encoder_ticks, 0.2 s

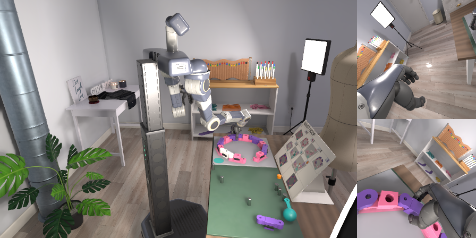R joints -35 34 27 47 21 -63 -73, 506 70 45, 0 0 -100, 26 97 0, 39, tips 15 18 124, 25 72 126, 7 72 125, -10 43 56, -22 42 51. L joints 33 13 39 109 27 -103 -59, 303 471 212, 0 0 -100, -100 -8 0, 49, tips 15 -15 124, 21 -79 125, 4 -79 125, -12 -79 122, -28 -81 109. Torso joints 692. Base. Camera -400 -1278 849, 31 87 -38, 94 -35 -4
1654,2435,2358,2584,2287,1328,1219,39,15,18,124,25,72,126,7,72,125,-10,43,56,-22,42,51,2429,2197,2496,3289,2350,878,1381,49,15,-15,124,21,-79,125,4,-79,125,-12,-79,122,-28,-81,109,692,0,0,2048

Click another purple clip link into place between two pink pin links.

1653,2435,2357,2590,2285,1324,1223,53,15,12,124,24,79,126,7,80,125,-10,42,60,-21,39,55,2429,2197,2496,3289,2350,878,1381,49,15,-15,124,21,-79,126,4,-78,125,-12,-79,122,-27,-81,109,692,0,0,2048
